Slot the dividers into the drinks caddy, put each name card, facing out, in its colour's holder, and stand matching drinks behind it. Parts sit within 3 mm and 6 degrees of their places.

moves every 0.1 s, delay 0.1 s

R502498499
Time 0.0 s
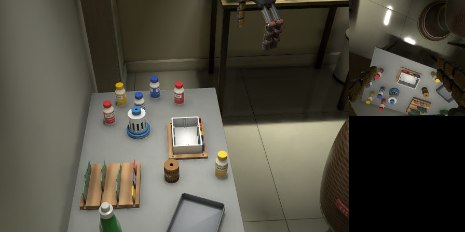C541 R556646501501600500544499410132e624523442

B502496500
B508485500
B515472500
R496501503 B521460500
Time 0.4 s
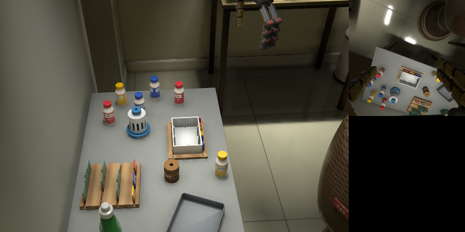C541 R553646503500600500544500410132e621523444

B524453500
B525451499
B524455499
B520463500
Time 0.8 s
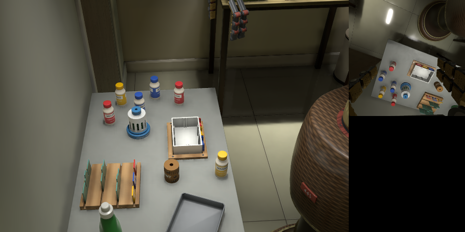C541 R531647520501600499544499410132e599523460

R506496496 B513474500
B506488500
hold
hold
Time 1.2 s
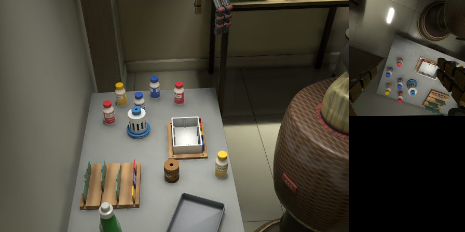C541 R526646524501600499544499410132e594523464

hold
hold
hold
hold
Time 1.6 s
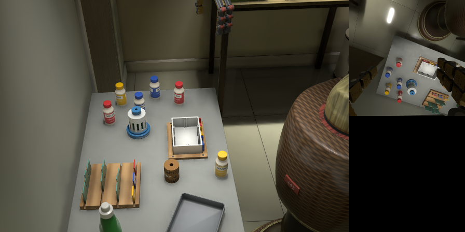C541 R526646523501600499544499410132e593523465

hold
hold
R496501494500503500460
R488506487500508500460
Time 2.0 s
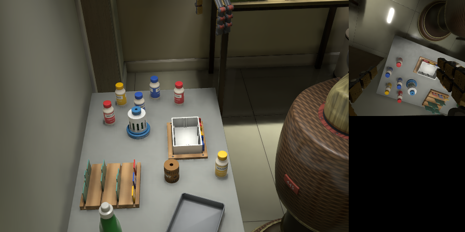C541 R526646523501600499543499410132e593523465

R480510479500513500460
R474513472500517500500
R471514468500518501500
R471514467500518501460
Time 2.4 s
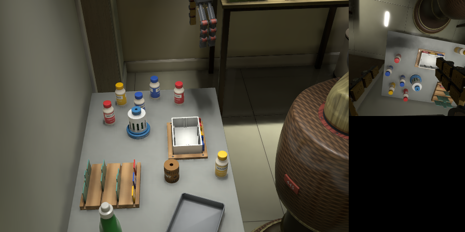C541 R515652513502600500522499403125e588525465

R471514468499519501460
R471515468499519502460
R471515468500519502460
R470514468500519501460
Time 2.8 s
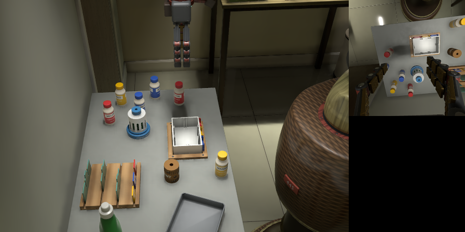C541 R500660498501600500490500401090e577529462

R470514467499519501460
R470514468499519501460
R471515468499519501460
R470514468499519502460
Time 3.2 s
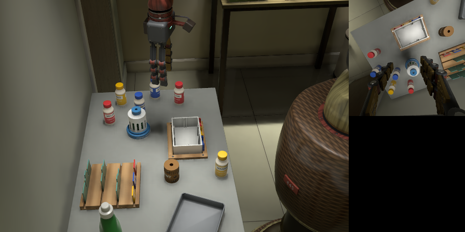C541 R488666485501600500465501406062e568532461

R470514468500519502465
R471514468500519501500
R470514468499519501500
R470514468499519501500
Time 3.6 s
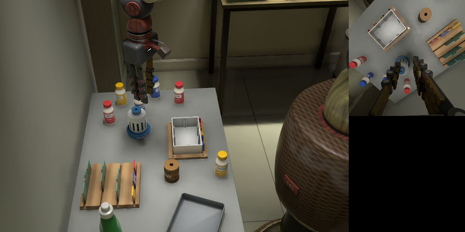C541 R474674472501600500440501420026e557538457

R470514468499519501500
R470514468499520501500
R470514468500520501500
R470514468500519502500
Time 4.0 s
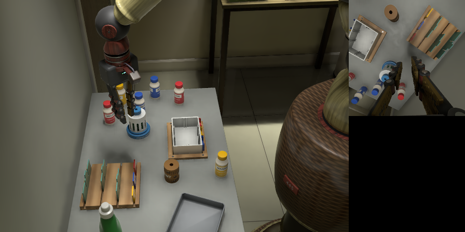C541 R460681458501600500419501442022e545547451

R470514468499519502500
R471514468499519501500
R471515469499519501500
R471516469500519501500
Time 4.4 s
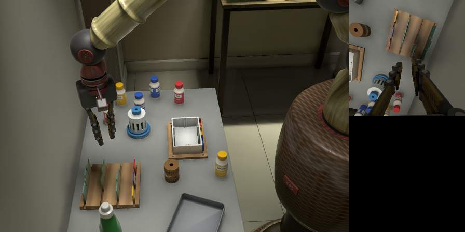C541 R447688444501600500406501467022e535557445

R472516470500518501500
R475515473499516502500
R482513480499512502500
R490510488499508501500
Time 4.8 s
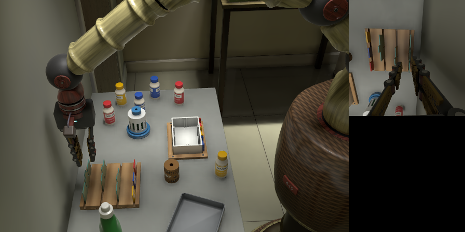C541 R434697431500600500400500494022e524571438

R496505494500504501500
R499500499500501501500
R501498500
hold
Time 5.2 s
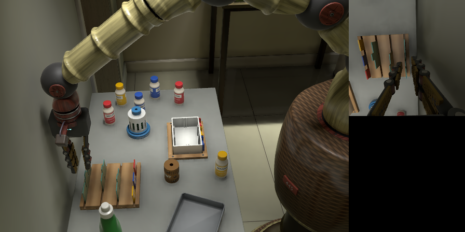C541 R432698429500600500400500498022e522573437

hold
hold
R502497500
R503496500
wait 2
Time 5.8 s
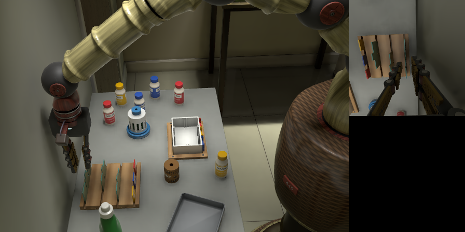C541 R432698429500600500400500498022e523572437

hold
R502503499500500500490
R503508499
R504513500500500499500
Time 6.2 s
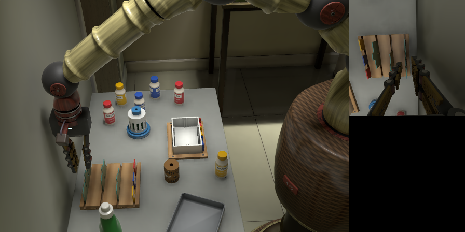C541 R433699429500600500400500498022e523573437

R503514500
R502515500
R502514499
R502512499
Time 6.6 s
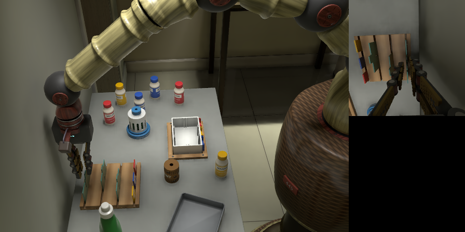C541 R433706429501600500400501498012e521577437

R501508500
R501504500
hold
hold
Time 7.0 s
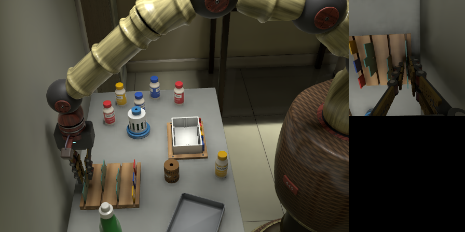C541 R433710429501600500400501498012e519579437

R502498500500500500488
hold
hold
hold
hold
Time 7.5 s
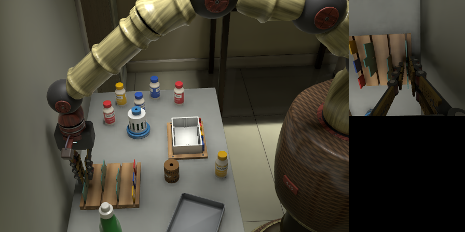C541 R433710429501600500400501498008e519579437

hold
hold
hold
R501490499
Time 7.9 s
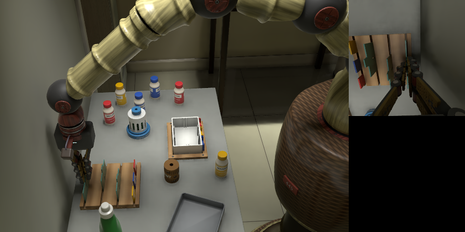C541 R433710429501600500400501498002e519579437

R502480500
R503470501
R507466503
R515466508
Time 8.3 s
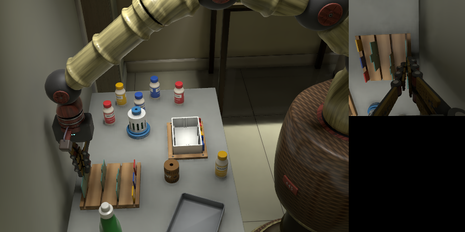C541 R434702430500600500400500498002e522575437

R522469513
R531476518
R538484523
R543493527
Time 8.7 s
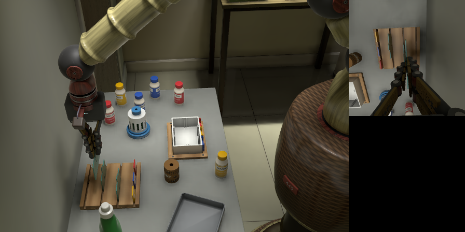C541 R447690438500600499400500498002e533559442

R545498528500499500500
R546501529
R546501529
R546501528501500499500
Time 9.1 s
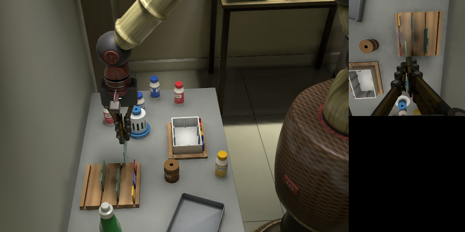C541 R464690449499600499400499497002e542551446

R547501528
R547501529
R546501529
R545502528
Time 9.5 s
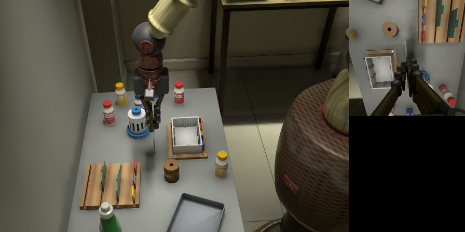C541 R484691462499600499400499497002e553544452

R543503526
R539506524
R533509521
R523513514
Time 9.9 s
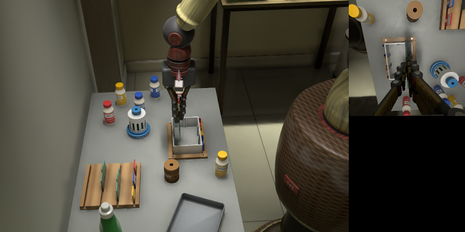C541 R502694473500600499400500497002e561540458

R512513506
R504508501501499500500
hold
R502498500500500500500
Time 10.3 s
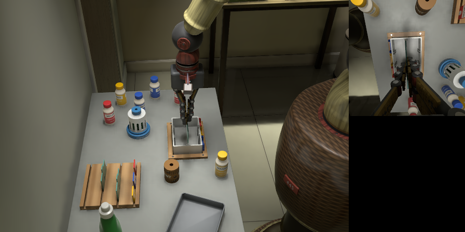C541 R506699476500600500400500496002e561541460

hold
hold
R501500500
R500503500
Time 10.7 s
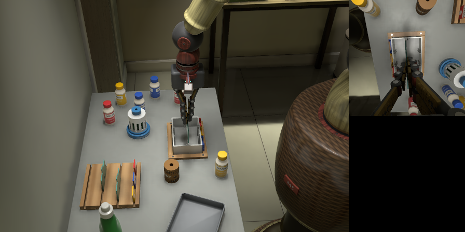C541 R506699476500600500400500496002e561541460

R500504500499500500500
R501503499
R501503500
R502503500
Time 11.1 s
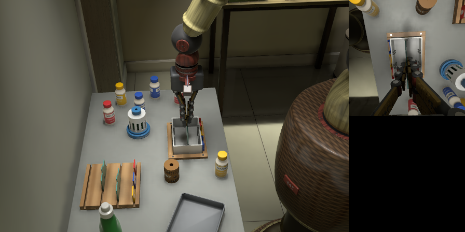C541 R506701476500600499400500496002e559543461

R502504499
R501504499
R501504500
R501504500
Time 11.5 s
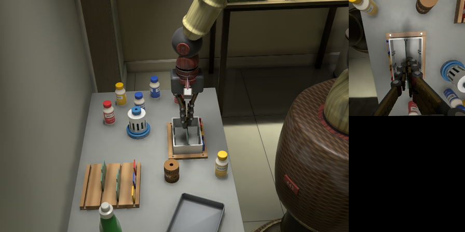C541 R506704476500600499400500496002e558544462

R502504499
R502503499
R502503500
R501504500
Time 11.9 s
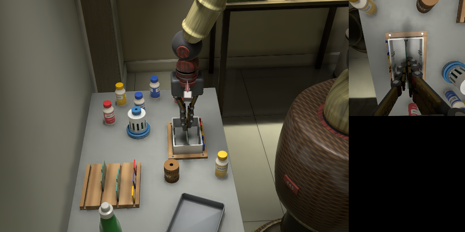C541 R506706476500600499400500496002e556545462

R501504500
R501504499
R501503499
R501503500
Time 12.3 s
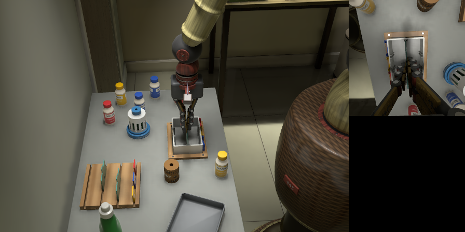C541 R506708476500600499400500496002e555547463

R501503500
R501503500500500501510
R501501500500500501507
hold
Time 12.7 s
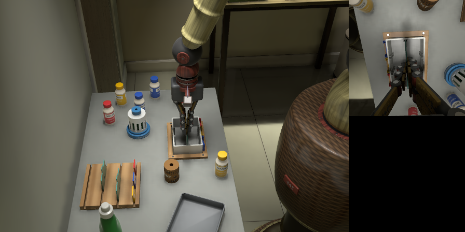C541 R506710476500600499400500496002e554548463

hold
hold
hold
hold
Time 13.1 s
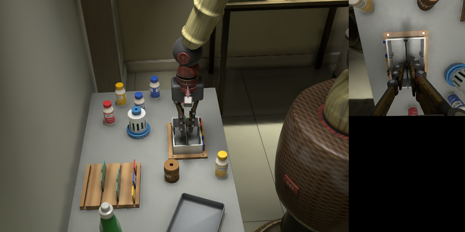C541 R506711476500600499400500496013e554548463

hold
R501489499
R501481499
R497476497
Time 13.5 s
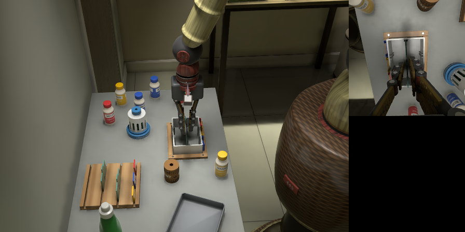C541 R506707476499600499400499496013e556546462

R492476493
R479480487
R468487481
R461492477
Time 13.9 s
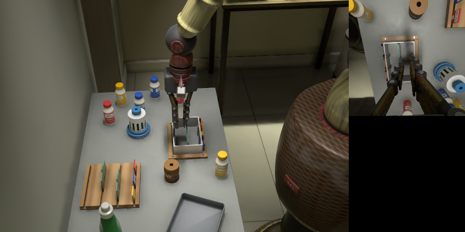C541 R499699472499600499400499496013e558543459

R459494475500501500500
R457495474
R456496474
R455497474
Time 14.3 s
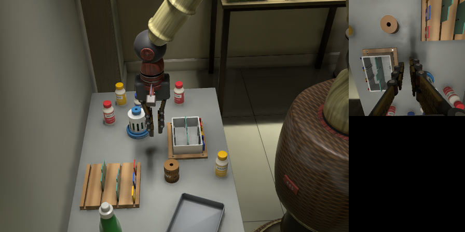C541 R480698461500600499400500497013e549547454

R455498473500500501509
R456498474
R459498475
R462499477
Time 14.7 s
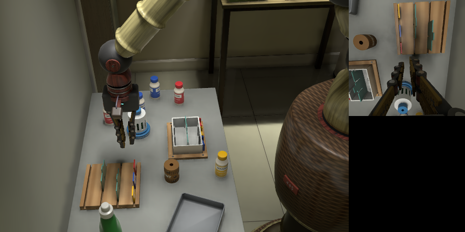C541 R460698450501600500400501497014e538555448

R466501479
R474504484
R483504490500501501500
R493502495
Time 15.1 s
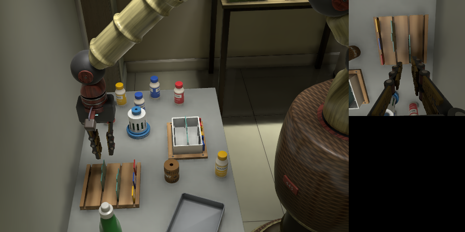C541 R446699442501600500400501497022e530564444

hold
hold
hold
hold
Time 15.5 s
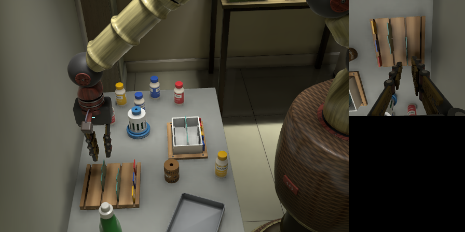C541 R445700441500600500400500498022e529565443

R500505500500499500491
R500511500
R502515499
R502515499
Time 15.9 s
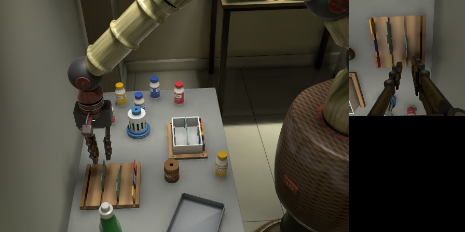C541 R444704441500600500400500497021e527567443

R502514500
R502511500
R501505500
hold
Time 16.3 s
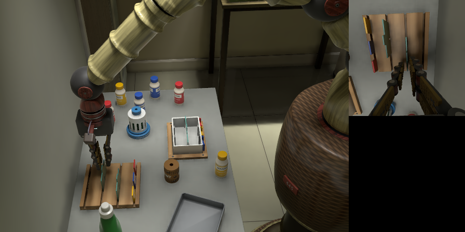C541 R445710441500600500400500497013e525571443

hold
R502497499500500500487
hold
hold
R501498500
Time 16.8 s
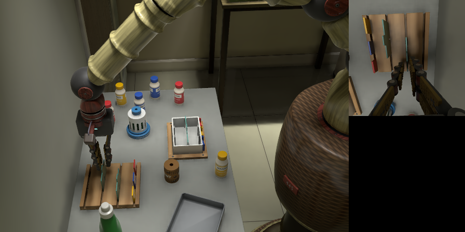C541 R445710441500600500400500497013e525571443

hold
hold
hold
hold
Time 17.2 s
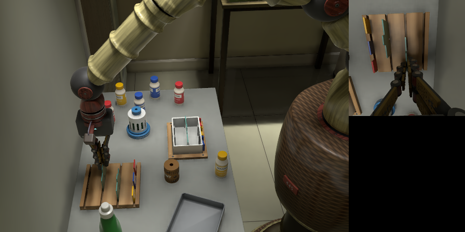C541 R445710441500600500400500497002e525571443

hold
hold
hold
hold
R501490500
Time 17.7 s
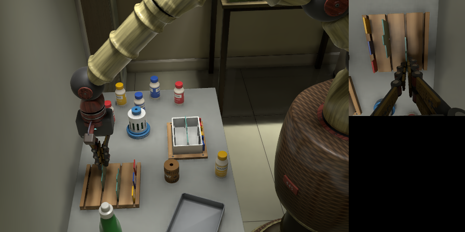C541 R445710441500600500400500497002e525571443

R501480500
R502469500
R505464501500498500500
R508461504500494500500
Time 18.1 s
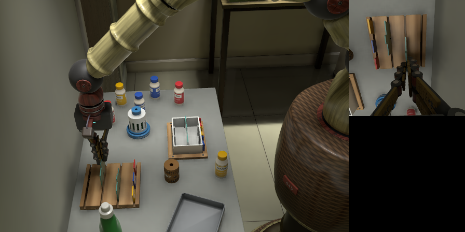C541 R445703441500600500400500497002e528567443

R513463508500490499500
R519475512500486499500
R522489515500483500500
R524498517500481500500
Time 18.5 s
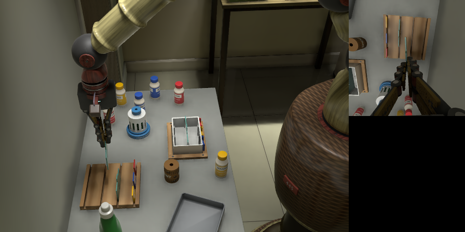C541 R450689445500600499401500483002e535557445

R523499517501481499500
R523498517501481500500
R524499517500481500500
R525499516500481500500
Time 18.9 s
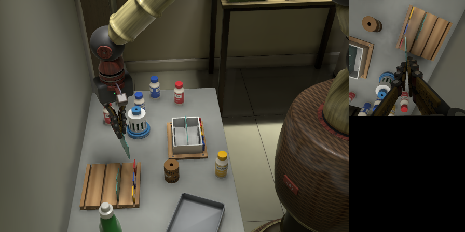C541 R459689452500600500410500455002e541552448

R524499516501481500500
R524499517501481499500
R524499517500481499500
R524499517500481500500
